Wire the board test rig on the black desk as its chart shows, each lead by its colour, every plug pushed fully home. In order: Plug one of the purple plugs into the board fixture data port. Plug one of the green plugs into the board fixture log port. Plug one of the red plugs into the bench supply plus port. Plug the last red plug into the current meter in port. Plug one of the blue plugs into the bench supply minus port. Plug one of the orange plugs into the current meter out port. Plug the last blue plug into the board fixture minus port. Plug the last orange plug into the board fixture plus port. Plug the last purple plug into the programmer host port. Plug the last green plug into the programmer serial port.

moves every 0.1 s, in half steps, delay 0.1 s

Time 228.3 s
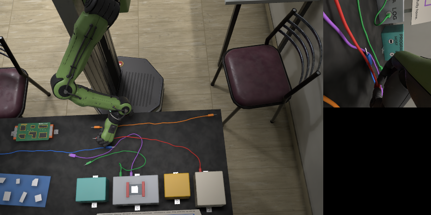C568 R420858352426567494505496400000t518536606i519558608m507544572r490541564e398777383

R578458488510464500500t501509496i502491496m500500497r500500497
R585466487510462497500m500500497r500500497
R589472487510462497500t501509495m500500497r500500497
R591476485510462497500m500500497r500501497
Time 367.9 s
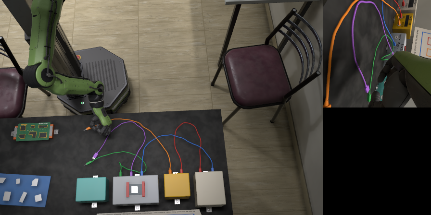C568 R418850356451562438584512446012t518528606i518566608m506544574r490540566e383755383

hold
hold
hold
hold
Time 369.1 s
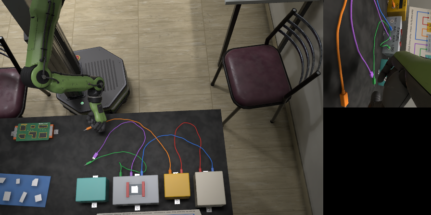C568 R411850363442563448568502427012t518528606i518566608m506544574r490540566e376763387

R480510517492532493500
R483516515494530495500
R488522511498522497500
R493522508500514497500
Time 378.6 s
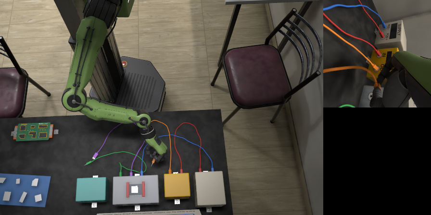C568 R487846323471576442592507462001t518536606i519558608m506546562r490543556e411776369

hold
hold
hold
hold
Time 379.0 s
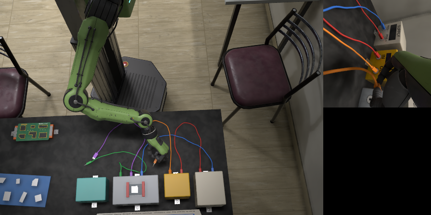C568 R488846323472576442592506462001t518536606i519558608m506546562r490543556e413776369

R494498505499492506500
R485494511497482510500
R481492514496474515500
R480494517496470518500
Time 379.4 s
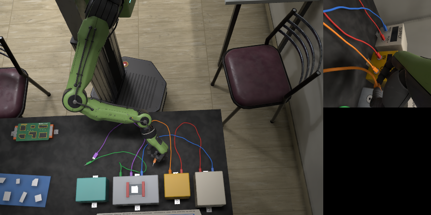C568 R486845324473574439595510470001t518536606i519558608m506546562r490543556e411771367

R482496516495468521500
R482498513495468521500
R482502503496468518500
R485504493497468517500
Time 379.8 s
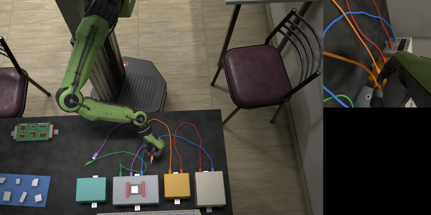C568 R483844326477569431597521489001t518536606i519558608m506546562r490543556e410763364

R490508483498476511500
R495510476499484506500
R497508482
R500502493498498501500
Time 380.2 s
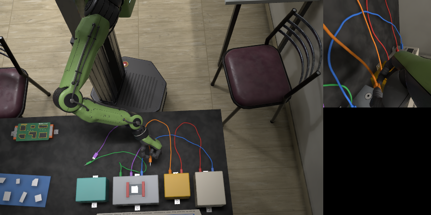C568 R482846323485566427595529506001t518536606i519558608m506546562r490543556e411758361

hold
R500498500500500500500
R500500500
hold
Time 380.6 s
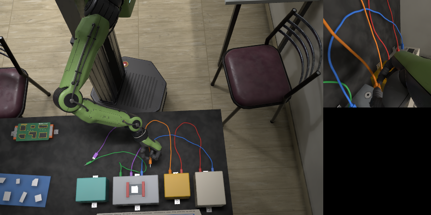C568 R482846322485566426595530507001t518536606i519558608m506546562r490543556e411758361

hold
R500514500499500498500
R504528499
R506540498499500496500i502490494
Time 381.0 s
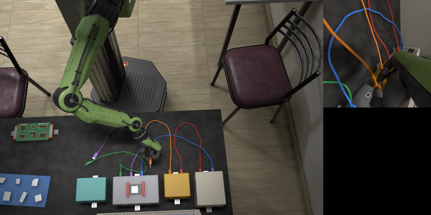C568 R482847321485566426595529507001t518536606i519558608m506546562r490543556e410760362

R508544494501500494500i501491495
R507542485503500490500t502508496
R506532478505500489500
R506518474503500490500
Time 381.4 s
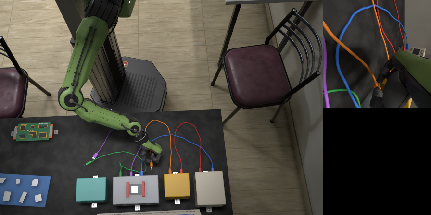C568 R483857319489567427597524507001t518536606i518558608m506546562r490543556e409775371

R503506478499500496500
R501500484499500498500
hold
hold
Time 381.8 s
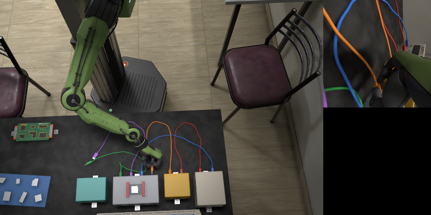C568 R483858316491567427598521507001t519536606i518557608m506546562r490543556e410777371

hold
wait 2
R503498500
hold
R503500500500500500500
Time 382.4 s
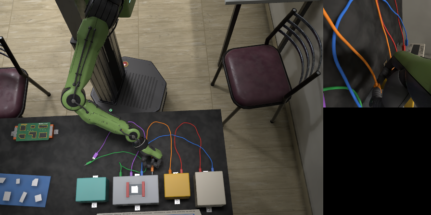C568 R484858315491567427598520507001t519536606i518557608m506546562r490543556e410777371

R500500500
hold
hold
R499500496499496498500
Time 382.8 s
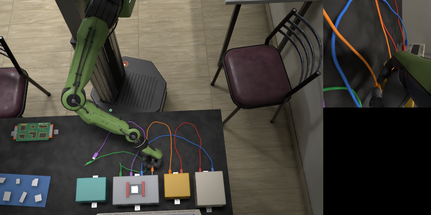C568 R484858315491567427598520507001t519536606i518557608m506546562r490543556e410777371

R499502491500492497500
R499502488
R499500488499498498500
Rt500509496
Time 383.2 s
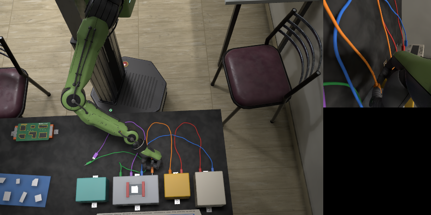C568 R484858314495567426598519510001t519536606i518557608m506546562r490543556e410776371

hold
hold
R499500496
R499500491500500497500
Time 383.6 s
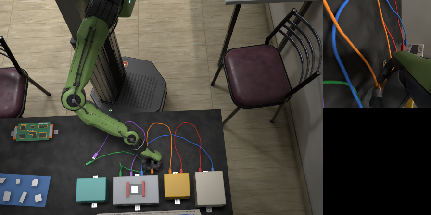C568 R484858313495567426598519510001t519536606i518557608m506546562r490543556e410776371

R499498488t500510495i502490494
R501498487t500512494i503488493
R499500488499500498500t500514492i503487492
R499502491t501516490i502485490
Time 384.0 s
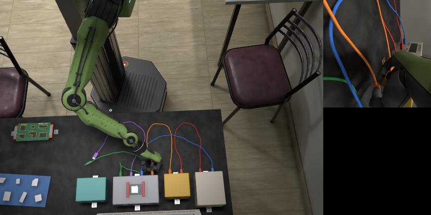C568 R484858311496567426598518510001t519536606i522557608m506546562r490543556e410776370

R500502493t501518490i500484489
R496502491t502520488i504482488
R496500491
R496500488
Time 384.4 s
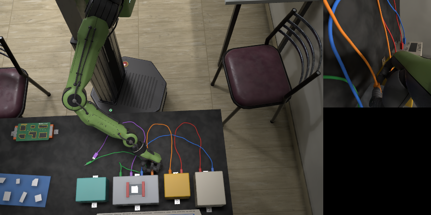C568 R484858311497567426598517511001t519535606i519557608m506546562r490543556e411777370

R495502486500500500500
R495502486
R495502486500500500500
R494502485
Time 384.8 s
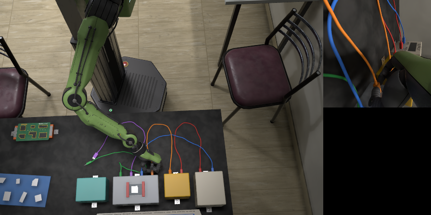C568 R484858310497567426598516511001t520536606i518557607m506546562r490543556e411777370

R494502485500500500500
R494502485
R494502485500502500500
R494502485502502499500
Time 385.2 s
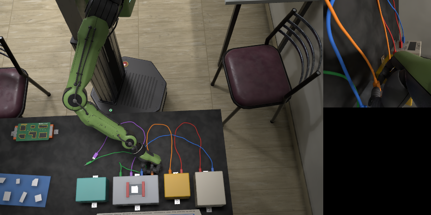C568 R484858309498567426598515511001t520536606i518557607m506546562r490543556e411777370

hold
R494502492500500500500
hold
hold
R494502492
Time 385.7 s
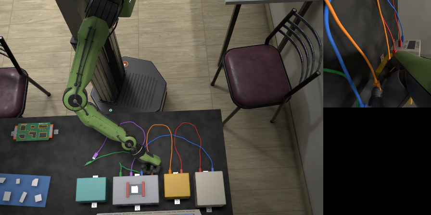C568 R484858308499567426598514511001t520536606i518557608m506546562r490543556e412777370

R495502489t499519487i504482487
hold
R493502488500502500500
hold
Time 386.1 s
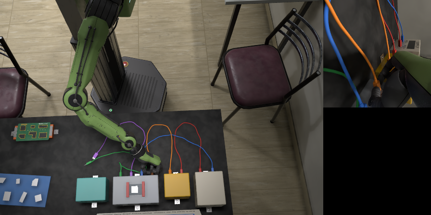C568 R484858308499567426598514511001t520536606i519558607m506546562r490543556e412777370

R495502489
Rt498519489
hold
Rt499514492i503485491
R498502494t499505498i501494498
R503500498t500499500i500501500
Rt500498500i500502500
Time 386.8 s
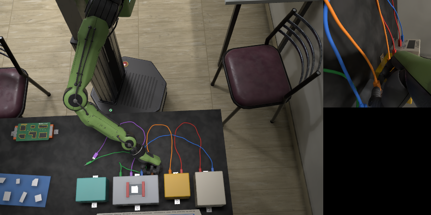C568 R484858308498567426598514511001t520535606i519557607m506546562r490543556e412777370

R502498499t500497500i499504500
R500484507503500500500t500496500i499505500
R500470520504498505500t498494500i499506500m500499505r500498504
R496462538502492513500t498496501m500499506r500497506
